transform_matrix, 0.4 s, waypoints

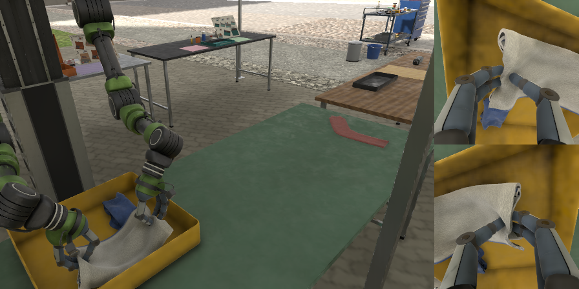R 666 -179 88, 0 7 -100, -16 -98 -7, 1, tips 0 -9 142, 12 8 144, -12 10 144. L 664 34 88, 1 -7 -100, 19 -98 7, 8, tips 0 13 142, 12 -12 144, -12 -13 145. Base. Camera 1318 -300 705, -65 60 -47, 69 73 -3
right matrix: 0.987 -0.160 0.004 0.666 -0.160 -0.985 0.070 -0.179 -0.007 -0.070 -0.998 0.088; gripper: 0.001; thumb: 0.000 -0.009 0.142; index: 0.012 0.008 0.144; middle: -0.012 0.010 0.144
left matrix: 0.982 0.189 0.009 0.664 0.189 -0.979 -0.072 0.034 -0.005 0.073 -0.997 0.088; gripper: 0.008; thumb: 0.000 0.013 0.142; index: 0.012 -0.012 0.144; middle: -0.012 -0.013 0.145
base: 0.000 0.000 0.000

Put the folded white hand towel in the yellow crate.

right matrix: 0.987 -0.161 0.008 0.666 -0.161 -0.984 0.069 -0.189 -0.003 -0.070 -0.998 0.038; gripper: 0.000; thumb: 0.000 0.005 0.135; index: 0.012 -0.004 0.139; middle: -0.012 -0.002 0.139
left matrix: 0.982 0.190 0.014 0.663 0.190 -0.979 -0.074 0.043 0.000 0.075 -0.997 0.038; gripper: 0.000; thumb: 0.000 -0.004 0.134; index: 0.012 0.000 0.139; middle: -0.012 0.001 0.140
base: 0.000 -0.001 0.000
